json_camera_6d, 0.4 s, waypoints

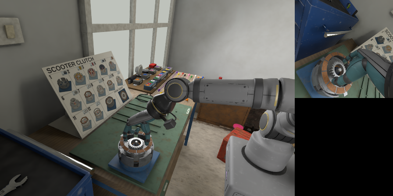R -36 135 524, -7 90 43, -98 -15 14, 39, tips 13 4 106, 13 74 106, 5 37 61. Base. Camera 1279, 7 -89 -45
{"arm": {"position": [-0.036, 0.135, 0.524], "rotation": [-0.190, 0.413, -0.891, -0.979, -0.149, 0.140], "gripper": 0.039, "thumb": [0.013, 0.004, 0.106], "index": [0.013, 0.074, 0.106], "middle": [0.005, 0.037, 0.061]}, "base": [0.000, 0.000, 0.000]}

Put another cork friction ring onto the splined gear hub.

{"arm": {"position": [-0.037, 0.144, 0.529], "rotation": [-0.187, 0.417, -0.890, -0.980, -0.145, 0.138], "gripper": 0.045, "thumb": [0.013, 0.001, 0.105], "index": [0.013, 0.077, 0.105], "middle": [0.005, 0.037, 0.061]}, "base": [0.000, 0.000, 0.000]}
